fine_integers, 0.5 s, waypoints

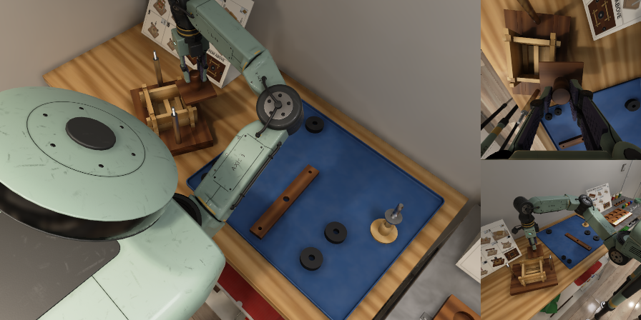R 598 352 210, 1 -1 -100, 93 -37 1, 30. Base. Camera 54 -348 1046, 42 39 -82, 70 -71 2
59816,35174,21005,25911,17592,7,3003,0,0,0

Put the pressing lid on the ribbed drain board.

53960,41820,19101,26642,16593,89,1711,-24,-4,3
